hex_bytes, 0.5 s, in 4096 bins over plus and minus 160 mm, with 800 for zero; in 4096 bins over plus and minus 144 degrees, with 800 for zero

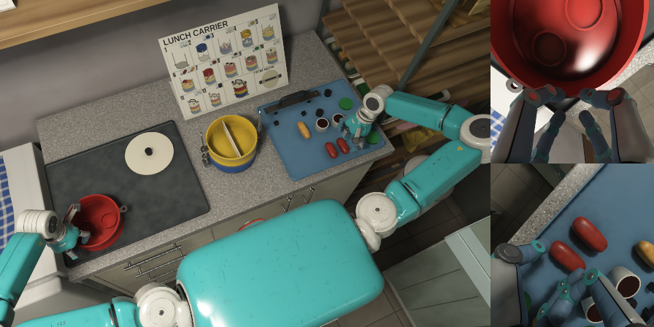R 344 1098 624, -22 97 -9, -38 0 92, 71, tips 0 -42 123, -17 0 79, 0 42 123, 11 0 102. L -488 1073 261, 2 100 2, 92 -2 40, 27, tips 0 20 123, 20 0 123, 0 -21 123, -21 0 123. Base. Camera 1156, 0 90 44, 100 0 0

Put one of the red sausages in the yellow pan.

7A87F69798028007F9703800800800800800800800800800800800800800800800800800800C87800800800800800800800800800800800800800800800
